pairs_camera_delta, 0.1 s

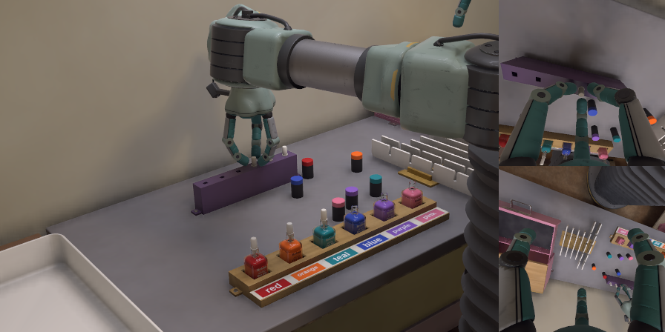R 434 -242 1247, 7 91 40, -91 22 -34, 142, tips 0 -82 147, 71 41 147, -71 41 147. L 9 -19 1372, 7 91 41, 18 -41 89, 21, tips 0 18 147, 16 -9 147, -16 -9 147. Base. Camera 616, -6 -91 -41

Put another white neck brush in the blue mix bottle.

R: position x=+0 y=+0 z=+0 rotation rx=+0.1 ry=+0.0 rz=+0.0 | L: position x=+0 y=+3 z=+2 rotation rx=+0.1 ry=+0.0 rz=+0.0 grip=-1 index index_x=+0 index_y=+0 index_z=+0 middle middle_x=+0 middle_y=+0 middle_z=+0
